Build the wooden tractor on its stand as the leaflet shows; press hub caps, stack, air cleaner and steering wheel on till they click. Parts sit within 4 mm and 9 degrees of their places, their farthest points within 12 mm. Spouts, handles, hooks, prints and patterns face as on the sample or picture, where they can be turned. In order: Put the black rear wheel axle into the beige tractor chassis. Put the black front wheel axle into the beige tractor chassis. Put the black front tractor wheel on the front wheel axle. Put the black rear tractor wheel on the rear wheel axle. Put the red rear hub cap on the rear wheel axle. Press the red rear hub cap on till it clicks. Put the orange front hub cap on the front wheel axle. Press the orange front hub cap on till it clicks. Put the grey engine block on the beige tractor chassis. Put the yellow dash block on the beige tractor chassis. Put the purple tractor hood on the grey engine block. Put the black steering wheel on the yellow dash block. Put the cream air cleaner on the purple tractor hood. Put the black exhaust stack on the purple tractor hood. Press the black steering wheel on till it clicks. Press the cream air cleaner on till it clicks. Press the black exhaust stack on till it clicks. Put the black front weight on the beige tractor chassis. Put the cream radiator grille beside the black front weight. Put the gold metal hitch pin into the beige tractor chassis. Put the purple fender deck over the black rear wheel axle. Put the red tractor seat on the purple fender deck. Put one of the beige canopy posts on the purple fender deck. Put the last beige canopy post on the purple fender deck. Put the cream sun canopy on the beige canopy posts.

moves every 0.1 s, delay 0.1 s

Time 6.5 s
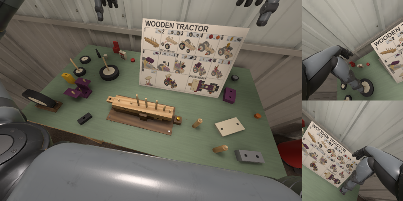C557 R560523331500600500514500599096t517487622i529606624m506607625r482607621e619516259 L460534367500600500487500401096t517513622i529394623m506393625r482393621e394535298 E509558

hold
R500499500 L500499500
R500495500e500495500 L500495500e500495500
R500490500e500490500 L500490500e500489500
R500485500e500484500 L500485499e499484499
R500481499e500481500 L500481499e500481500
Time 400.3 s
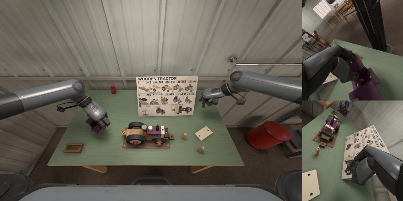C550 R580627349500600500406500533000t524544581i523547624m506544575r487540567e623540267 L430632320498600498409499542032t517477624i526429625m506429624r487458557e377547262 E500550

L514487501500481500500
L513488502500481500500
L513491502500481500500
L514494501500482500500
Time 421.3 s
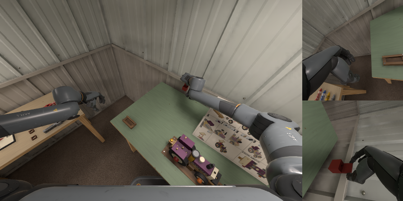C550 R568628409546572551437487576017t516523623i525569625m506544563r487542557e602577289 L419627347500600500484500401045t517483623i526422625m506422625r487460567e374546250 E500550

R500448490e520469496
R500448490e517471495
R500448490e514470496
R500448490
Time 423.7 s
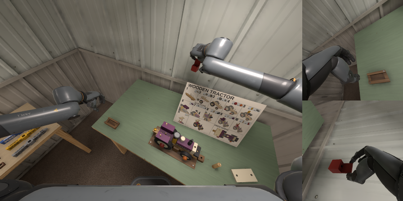C550 R569580399547572551437487576017t516523623i525569625m506544563r487542557e612551288 L420627347500600500484500401045t517483623i526422625m506422625r487460567e373546248 E500550

B474502422
B474502423
R500499499 B475502426
B477502431
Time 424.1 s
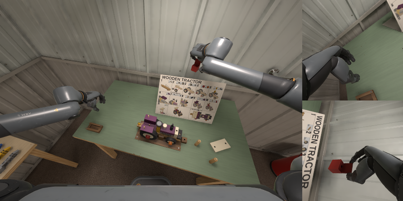C550 R569580399547572551437487577017t516523623i525569625m506544563r487542557e612551288 L420627348500600500484500401045t517483623i526422625m506422625r487460567e372546248 E500550

B479502439
R498500501 B482501448
L499500500 B485501459
R497500501 B489501469
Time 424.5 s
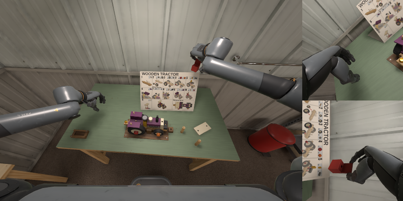C549 R569580399547572551437486577017t516523623i525569625m506544563r487542557e613551286 L420627348500600500484500401045t517483623i526422625m506422625r487460567e373546250 E500550

L498501500 B493501480
R498500501 L498501500 B498501491
R498501502
hold
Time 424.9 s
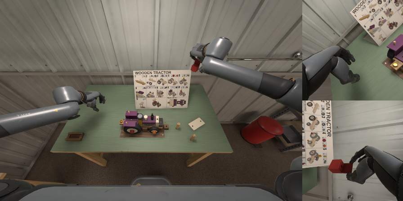C549 R568580399547572551437486577017t516523623i525569625m506544563r487542557e614551284 L420627347500600500484500401045t517483623i526422625m506422625r487460567e373546251 E500550

hold
hold
R501498498500499500500
L500499499
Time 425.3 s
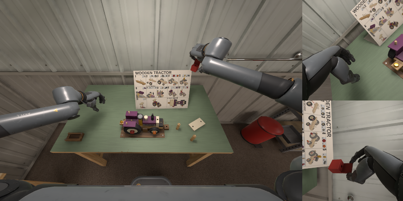C550 R568580399547572551437487577017t516523623i525569625m506544563r487542557e614551284 L420627347500600500484500401045t517483623i526422625m506422625r487460567e374546250 E500550

R500500500
hold
hold
B500500500
